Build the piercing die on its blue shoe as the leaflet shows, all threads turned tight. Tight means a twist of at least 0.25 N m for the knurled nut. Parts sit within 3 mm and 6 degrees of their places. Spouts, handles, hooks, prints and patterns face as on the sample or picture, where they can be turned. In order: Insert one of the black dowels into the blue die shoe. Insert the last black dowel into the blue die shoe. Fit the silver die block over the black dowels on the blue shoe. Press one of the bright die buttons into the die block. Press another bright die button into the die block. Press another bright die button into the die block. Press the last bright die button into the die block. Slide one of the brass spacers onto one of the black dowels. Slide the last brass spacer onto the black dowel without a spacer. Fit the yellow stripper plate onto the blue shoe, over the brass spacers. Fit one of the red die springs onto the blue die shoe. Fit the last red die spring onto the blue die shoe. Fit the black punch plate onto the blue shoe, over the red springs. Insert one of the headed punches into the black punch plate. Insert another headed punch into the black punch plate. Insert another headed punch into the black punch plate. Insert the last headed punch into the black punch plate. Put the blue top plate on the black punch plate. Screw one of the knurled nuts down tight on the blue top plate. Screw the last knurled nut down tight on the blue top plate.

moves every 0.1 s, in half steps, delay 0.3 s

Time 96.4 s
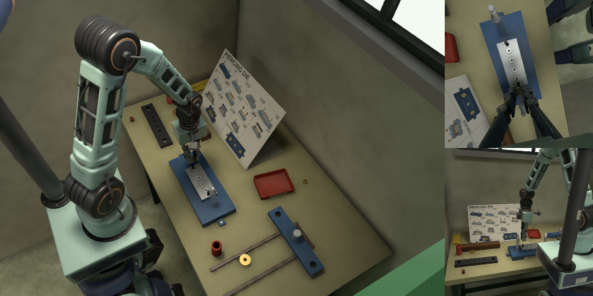C553 R478743423499600500411499455016e450599387

R500516500
R500512500
R500508500
R500508500
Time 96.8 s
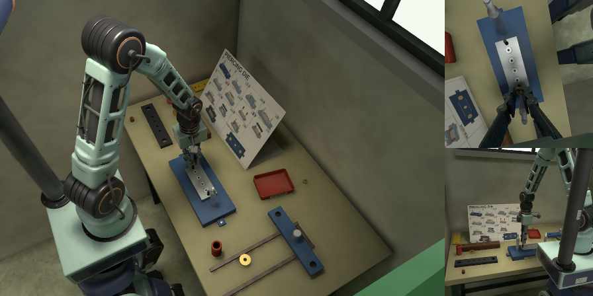C553 R479747423500600500411500455016e451601391

R498510499
hold
hold
hold
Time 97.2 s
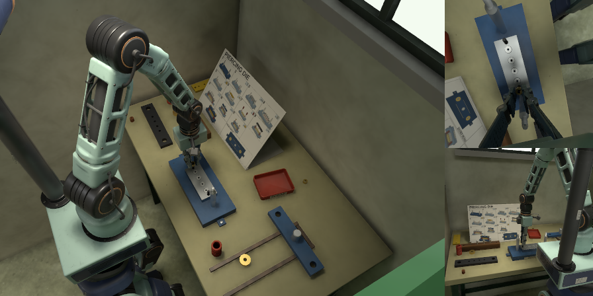C553 R479749423500600500411500455016e452602392

R500508500
R500518500
R500520500
R500516500
